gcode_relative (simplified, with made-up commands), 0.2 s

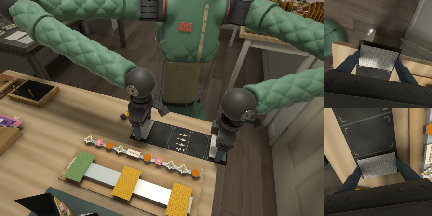R 671 -216 23, 0 0 -100, 96 -28 0, 89. L 746 53 23, 0 0 -100, 96 -27 0, 89. Camera 1097 -152 585, -68 0 -73, -2 100 3

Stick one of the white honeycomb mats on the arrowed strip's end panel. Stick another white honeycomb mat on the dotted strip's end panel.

T1 G91 G1 X-0.1 Y-0.4 Z0.0 A0.0 B0.0 C0.0 S78.0
T2 G91 G1 X-0.2 Y0.7 Z-0.5 A0.0 B0.0 C0.0 S77.6
